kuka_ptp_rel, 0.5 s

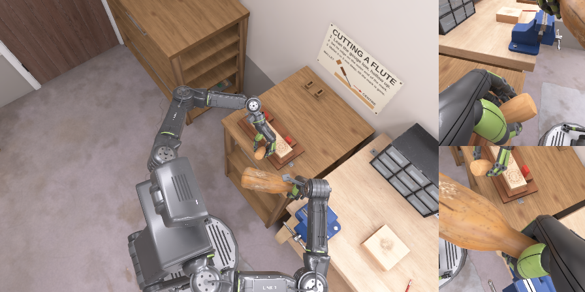R joints 87 26 -75 91 93 -87 19, 455 -41 1064, -39 -17 -91, 58 72 -38, 0, tips 14 46 121, 22 49 125, 4 43 122, -13 47 122, -27 47 108. L joints 66 59 -73 89 123 -63 -16, 451 199 979, -46 -41 -79, -71 71 4, 32, tips 9 -22 124, 22 -69 125, 4 -70 125, -13 -67 122, -27 -66 109. Torso joints 465. Base. Camera 95 -264 2278, 14 39 -91, 93 -38 -2

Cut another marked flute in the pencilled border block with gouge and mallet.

L: PTP_REL {A1 0.43, A2 0.18, A3 -0.25, A4 0.21, A5 -0.39, A6 -0.14, A7 1.75}
L: GRIP(17.0)
